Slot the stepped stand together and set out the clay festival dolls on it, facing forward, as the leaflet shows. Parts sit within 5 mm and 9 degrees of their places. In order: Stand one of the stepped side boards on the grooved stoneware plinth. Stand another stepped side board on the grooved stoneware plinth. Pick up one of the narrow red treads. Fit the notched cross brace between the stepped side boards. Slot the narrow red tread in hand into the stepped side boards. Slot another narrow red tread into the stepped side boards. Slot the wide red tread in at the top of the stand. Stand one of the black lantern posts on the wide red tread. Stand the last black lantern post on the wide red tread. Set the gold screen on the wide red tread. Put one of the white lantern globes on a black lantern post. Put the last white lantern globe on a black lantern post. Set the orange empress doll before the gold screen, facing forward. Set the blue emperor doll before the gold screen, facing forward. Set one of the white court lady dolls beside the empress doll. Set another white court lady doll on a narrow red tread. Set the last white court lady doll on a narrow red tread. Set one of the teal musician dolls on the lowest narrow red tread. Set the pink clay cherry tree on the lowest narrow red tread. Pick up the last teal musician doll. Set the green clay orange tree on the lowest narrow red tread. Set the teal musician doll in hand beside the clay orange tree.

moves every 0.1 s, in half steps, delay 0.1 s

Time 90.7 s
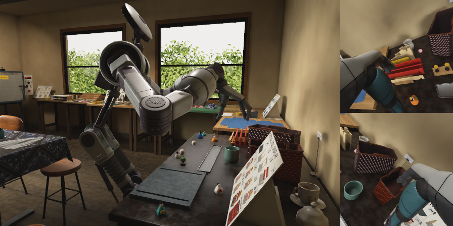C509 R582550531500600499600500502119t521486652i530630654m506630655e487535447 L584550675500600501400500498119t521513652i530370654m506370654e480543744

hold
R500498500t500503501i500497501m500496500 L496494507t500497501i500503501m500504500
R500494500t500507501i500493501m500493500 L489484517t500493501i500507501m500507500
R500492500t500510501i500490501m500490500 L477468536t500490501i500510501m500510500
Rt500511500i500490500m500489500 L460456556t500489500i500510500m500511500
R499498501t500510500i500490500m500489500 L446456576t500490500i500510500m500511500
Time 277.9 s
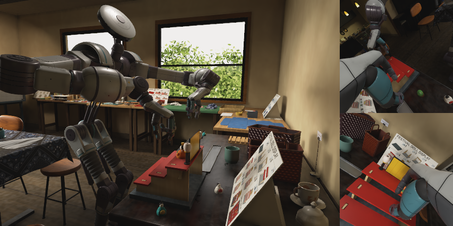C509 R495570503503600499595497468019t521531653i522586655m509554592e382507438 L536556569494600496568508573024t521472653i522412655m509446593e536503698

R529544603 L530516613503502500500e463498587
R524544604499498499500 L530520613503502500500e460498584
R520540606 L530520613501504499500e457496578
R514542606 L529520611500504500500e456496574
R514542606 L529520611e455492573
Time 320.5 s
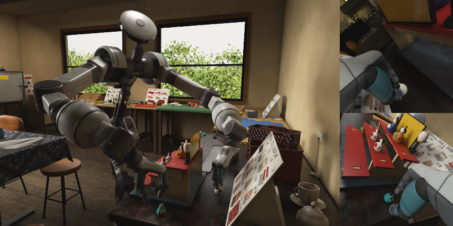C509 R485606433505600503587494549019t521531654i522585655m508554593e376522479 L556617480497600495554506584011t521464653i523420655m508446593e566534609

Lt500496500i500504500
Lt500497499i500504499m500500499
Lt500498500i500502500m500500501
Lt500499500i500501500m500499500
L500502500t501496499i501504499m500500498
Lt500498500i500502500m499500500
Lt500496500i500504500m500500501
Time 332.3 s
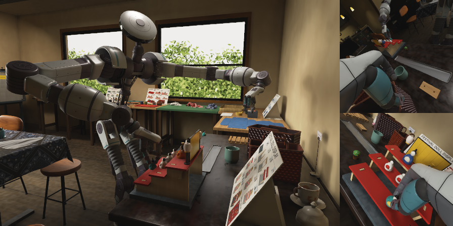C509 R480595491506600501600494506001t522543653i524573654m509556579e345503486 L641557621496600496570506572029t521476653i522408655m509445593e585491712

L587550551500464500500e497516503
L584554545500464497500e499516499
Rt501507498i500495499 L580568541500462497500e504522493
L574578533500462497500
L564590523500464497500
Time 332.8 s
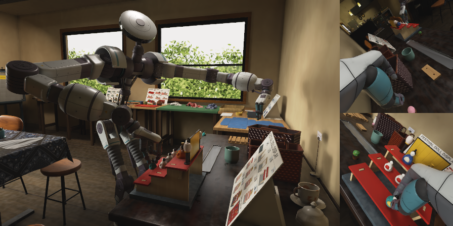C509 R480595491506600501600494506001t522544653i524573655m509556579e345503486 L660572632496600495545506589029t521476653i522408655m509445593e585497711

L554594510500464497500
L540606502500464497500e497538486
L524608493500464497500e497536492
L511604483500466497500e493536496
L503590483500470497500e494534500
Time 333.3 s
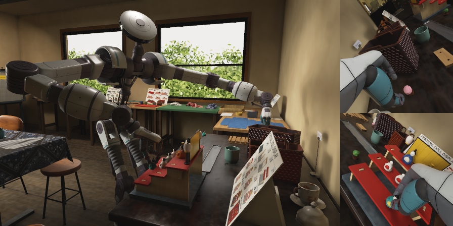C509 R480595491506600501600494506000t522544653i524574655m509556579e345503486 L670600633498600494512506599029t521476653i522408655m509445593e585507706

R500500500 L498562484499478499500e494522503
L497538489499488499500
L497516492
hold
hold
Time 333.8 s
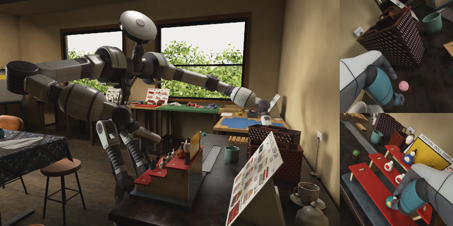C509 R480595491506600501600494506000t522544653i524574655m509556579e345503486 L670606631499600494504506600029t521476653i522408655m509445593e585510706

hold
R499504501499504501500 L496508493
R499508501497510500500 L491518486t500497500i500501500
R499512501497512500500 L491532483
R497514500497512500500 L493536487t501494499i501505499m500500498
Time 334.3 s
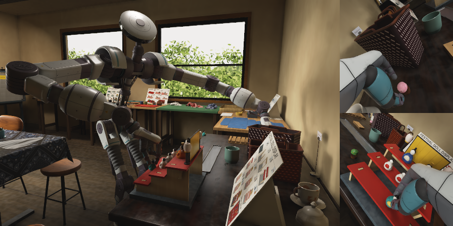C509 R480597491506600499600494500000t522544653i524574655m509556579e345504486 L668611628499600494504506600026t521474653i522409655m509446593e585512705

R499512501 L494536492t500499500i500502500m500500501
R499508501 L497530497t500498500m499500500
R500506500 L500516500t500495500i500504500m500500498
Lt500501500i500499500m500500501
Lt500502500i500500501m500500501
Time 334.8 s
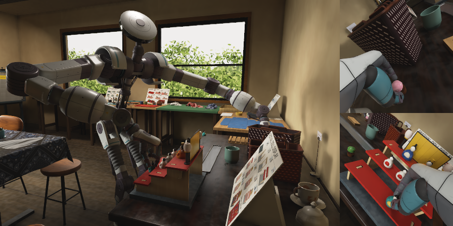C509 R480599491506600498600494498000t522544653i524574655m509556579e345505486 L668616628499600494504506600020t521470653i522413654m509446591e584516702

R499500501500502500500t501505499i501496499 L500500500t500499500i500500501
Rt500502500i500498500 Li500505500
Rt500499500i500501500 L500502500t500496500
Lt500499500
Rt500499500 Lt500499500i500502500
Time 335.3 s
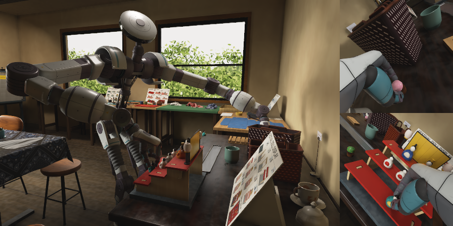C509 R480599491506600498600494497003t522543653i524575655m509556579e345505487 L668616628499600494504506600018t522469653i523415655m508446593e584516702

Rt500499500i500501500 Lt500496499i501506499m500500498
Rt500497500i499503500 Lt500499500i500501500m500500501
Rt500494500i499505500m500499503 Li500499500m500500501
Rm500500505 Lt500501500
Ri500502500m500499510
Lt500499500i500502500
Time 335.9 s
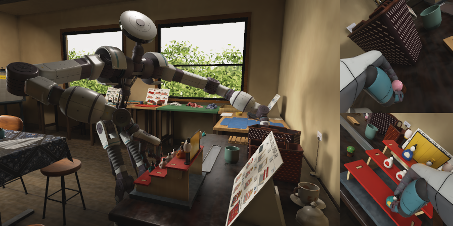C509 R480599491506600498600494497011t521537653i523580655m509555584e345505487 L668616628499600494504506600018t521469653i523416655m509446593e584516702

Rm500501505 Lt500496500i500505500
Rm500500503
Rm500500503 Lt500499500i500501500
Lt500496499i501504499m500500498
Rm500500502 Lt500493498i501507498m500501496
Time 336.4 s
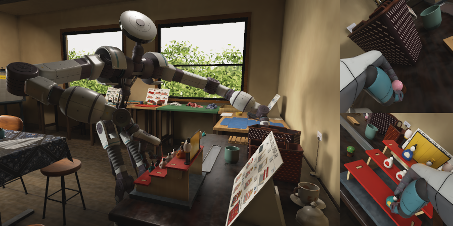C509 R480599491506600498600494497011t521536653i523580655m509554592e345505487 L668616628499600494504506600015t521467653i523418655m509446592e584516702

hold
Lt501493498i501508498m500500496
Lt501493499m500500496
Lm500500496
Li501507499m500500496
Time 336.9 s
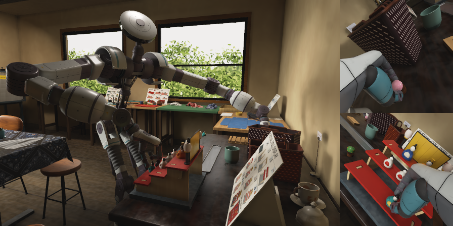C509 R480599491506600498600494497011t521536653i523580655m509554592e345505487 L668616628499600494504506600014t521467653i523419655m509446586e584516702

hold
Lm500500496
hold
Lm500500497
Lm500499498
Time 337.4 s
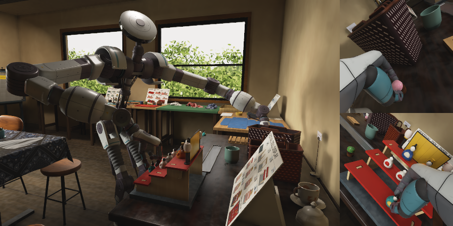C509 R480599491506600498600494497011t521536653i523580655m509554592e345505487 L668616628499600494504506600015t521467653i523419655m509445580e584516702

hold
Lm500498498
hold
R500498500t500498500i500501500 L500498500
R500484500t500497500i499503500 L501486501
R500466497 L500468503
R498440487 L500436508e499458533
R494422472 L497410514e499444544
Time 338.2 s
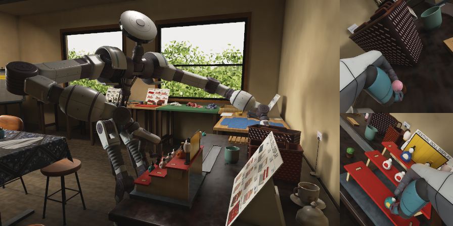C509 R480594491506600498600494497015t521534653i523583655m509554593e343502487 L668612628500600494504506600015t521467653i523419655m509444578e584512706

R489412451501500501500 L493390513e494442552
R485418435501500504500 L486386509500500500500e490444554
R483424420 L477386500e487446554
R483432411 L467388493e484450551
R482438407503500503500 L457394484e482458547
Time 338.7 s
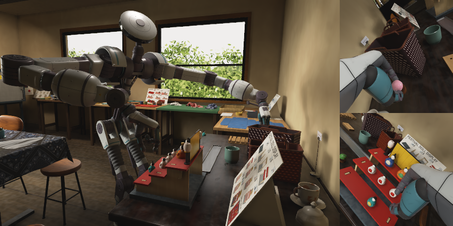C509 R476571473504600498600496497015t521533653i523583655m509554593e338494489 L663581630501600494504506600015t521467653i523419655m509444578e581497720

R481444404 L450396477e481462543
R479454401500500503500 L439408468e482468538
R480460397499500504500 L431412462
R477474394 L423426456t502492498
R480484391500500503500 L420428450
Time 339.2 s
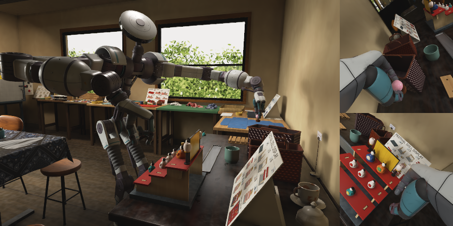C509 R471560450502600499600498497015t521533653i523583655m509554593e340493487 L649559622501600494504506600015t521467653i523419655m509444578e576489730

R478510396 L417440448
R482530407500500503500 L413448443
R486536431e528514485 L410456441
R492528459e518506490 L410460438
R495514482 L408466436e506490491
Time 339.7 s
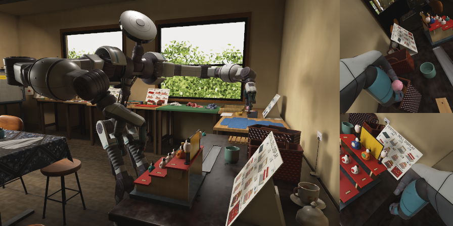C509 R467564427501600501600499498015t521533653i523583655m509554593e347496484 L627545607501600494504506600015t522467653i523418655m509444578e575486732

R499506496499500501500 L406474436e510488484
L406474434
L406482434
R500502500 L406486431
L406490431e522492457
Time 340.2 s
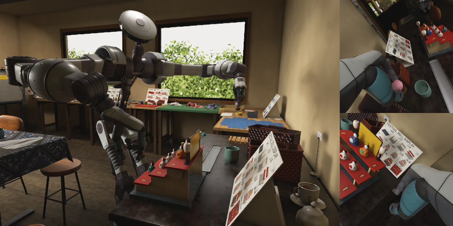C509 R467566426500600500600500497015t521533653i523583655m509554593e347496484 L602538590500600494504506600015t522467653i523418655m509444578e579485726

L406494431e523490456
L406494431e525492449
L406498431e526496442
L407502429e527496432
L407508429e527498423
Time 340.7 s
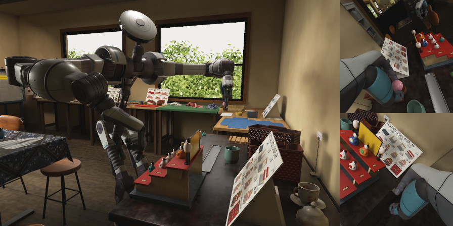C509 R467565426500600500600500497015t521533653i523583655m509554593e347496484 L578537571500600494504506600015t522466653i523418655m509444578e586483711

L407508429e527500420
L408508428e524500409
L408514428e522504402
L408512428e518502398
L408520431e514510394
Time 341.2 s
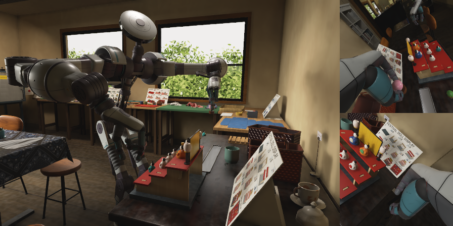C509 R467565426500600500600500497015t521533653i523583655m509554593e347497484 L555540552500600494504506600015t522466653i523418655m509444578e592483687

L410520427e510512390
L411524428e504516387
L410528429e497520383
L413528429e492522387
L413532429e484526381
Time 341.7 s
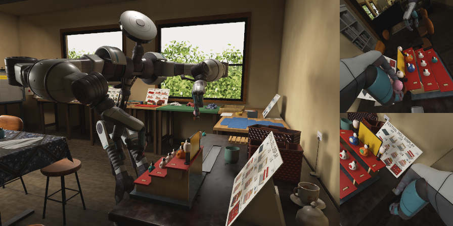C509 R467565426500600500600500497015t521533653i523583655m509554593e347496484 L529547531500600494504506600015t522466653i523418655m509444578e593487657

L414534428e478530384
L414536428e473534387
L415540429e467536390
L418546429e461540393
L421548429e456540399
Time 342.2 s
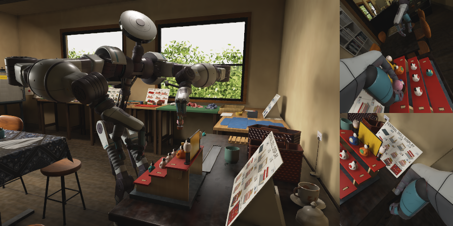C509 R467566426500600500600500497015t521533653i523583655m509554593e347497484 L510556514499600495504505600015t522466653i523418655m509444578e586495627

L422552431e450542405
L425556430e448546410
L430562432e445550416
L431566433e441552423
L438570435e438552432
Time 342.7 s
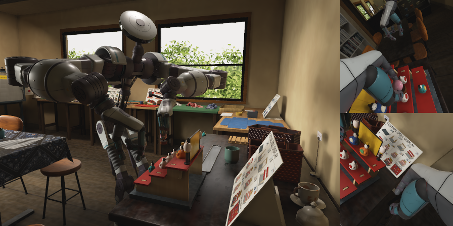C509 R467566426500600500600500497015t521533653i523583655m509554593e347497484 L490570495500600495504505600015t522466653i523418655m509444578e572506603

L442578436e438556440
L452586443t500493499e441560449
L461586448e447558460
L477568461e459544474
L488548475e474530486
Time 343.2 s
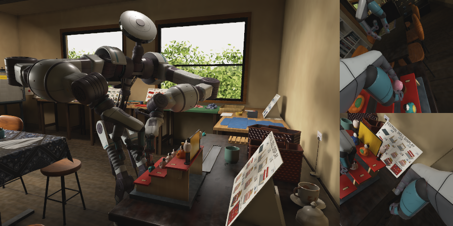C509 R467566426500600500600500497015t521533653i523583655m509554593e347497484 L477591480500600495504505600015t522467653i523418655m509444578e557519590

L497524489
hold
hold
hold
L503510500
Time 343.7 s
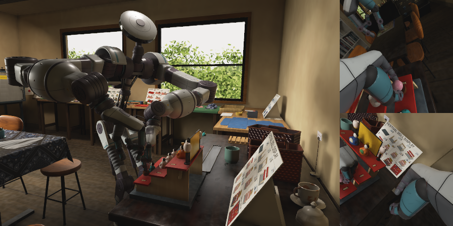C509 R467565426500600500600500497015t521533653i523583655m509554593e347497484 L476595477500600494504506600015t522467653i523418655m509444578e556521589

L503516500499500501500
L503518500
L501512499t501495499i501506499
L500506500t500498500i500502500
Lt500501500i500499500
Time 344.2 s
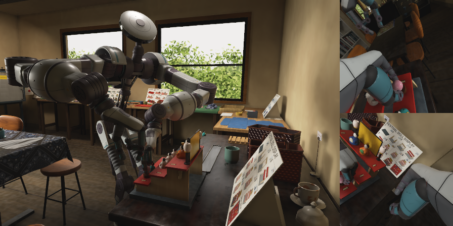C509 R467566426500600500600500497015t521533653i523583655m509554593e347497484 L477598477499600493504507600015t522467653i523418655m509444578e556524590

hold
Lt500501500i500499500
L500502500t500501500
Lt500503500i499497500
Lt500506500i499493499m500501504
Lt500505500i499494499m500502509
Lt500502500i500497500m500502509
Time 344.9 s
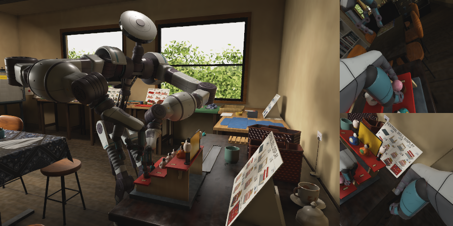C509 R467566426500600500600500497015t521533653i523583655m509554593e347497484 L476599477499600493504507600023t521472653i522412655m509445580e556524590

Lm500501509
Li500501500m500500506
Lm500500503
Lm500499502
hold
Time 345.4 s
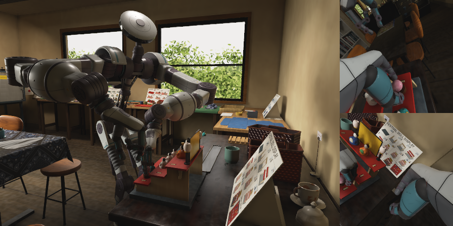C509 R467566426500600500600500497015t521533653i523583655m509554593e347497484 L476598477499600493504507600024t521473653i522411655m509446592e556524590

R501498501t500499500i500501500 L500498500t500501500i500499500
R506492514t500495500i499504499 L500484500t500502500i499498500
R513484532500496500500t500492500i499508499 L503464500t500498500i500502500e508474497
R525474560500492500500t500491500i499508500 L517436500500494500500i500502500e517460500
R535470584500490500500 L534416502500486500500t501494499i501506499m500500498e524452507
R541476601500490500500 L554412513500478500500t500498500i500503500m500500501e534454519
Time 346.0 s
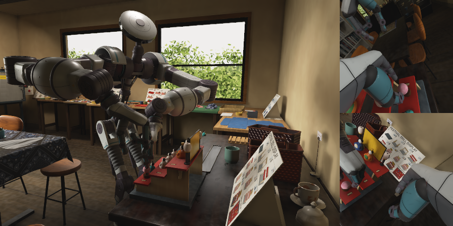C509 R471561437500600500600500502028t521524653i522591655m509554593e346495484 L480587478499600493499507600022t521471653i522413655m509445592e559517590

R544486607501490499500 L568416524500474500500t500498500i500502500m500500501e541456529
R546498608501490499500 L576430543503474500500t500496499i500504499m500500498e549464544
R546502605501488499500 L576440557501474499500t500501500i500501500m499500500e552468553
R544508607500488497500 L576454571501474499500t500501500m500500501e553476563
R546514608503488497500 L573466582501474499500m500500502e552484570
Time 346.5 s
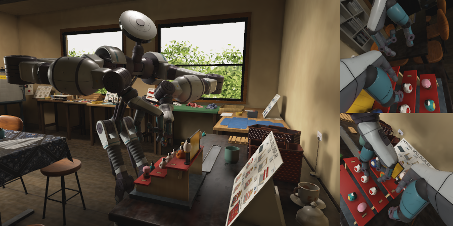C509 R483560465501600499599499512029t521524653i522592655m509554593e347496484 L498569490501600493476507597018t522469653i523415655m508446592e571509603

R546516608503488497500 L572476589503474500500e549488576
R544520607501488499500 L569486592503472500500e545492577
R543526605501490499500 L567494595503472500500e542496580
R544526604501490499500 L562498599501474499500e538498581
R543530603501488499500 L560502599501474499500e535502584
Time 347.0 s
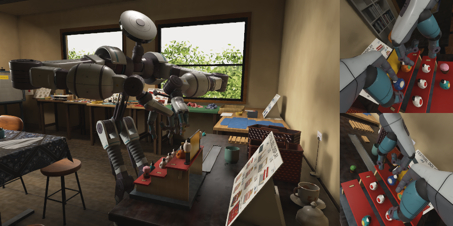C509 R495566495503600500597497522029t521524653i522592655m509554593e355501481 L517565517502600493452507587019t522470653i523415655m509446593e583507624

R543532603501488499500 L558504601503474500500e530504584
R543536603501488499500 L557508602503474500500e527504587
R543538603500488497500 L555510604503474500500e523504589
R541544601500488497500 L553514604503472500500e518504590
R541546598501490499500 L551516605501472499500e514504592
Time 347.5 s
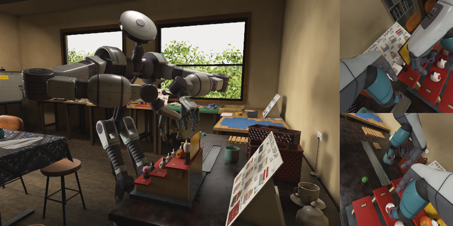C509 R505575520504600501595496531029t521524653i522592655m509554593e370512477 L530566541503600494434507575019t522470653i523415655m509446593e590509648

R540552597501490499500 L550518604501474499500e511506595
R538558596501488499500 L550520604503474500500e509506597
R538562590500488497500 L553522601503472500500e504504599
R534570583500488497500 L557528599503472500500e499504602
R529582570500490497500 L562536594503472500500e493504602
